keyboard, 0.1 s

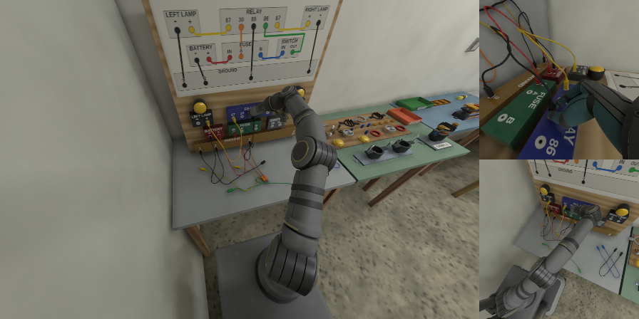R 61 448 691, -18 72 67, -96 0 -26, 1, tips 16 30 104, 15 48 107, 5 38 53. Base. Head -15 48. Camera 669, 0 74 67, 100 0 0

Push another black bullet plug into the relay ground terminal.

> f1 s1 index 0 1 0
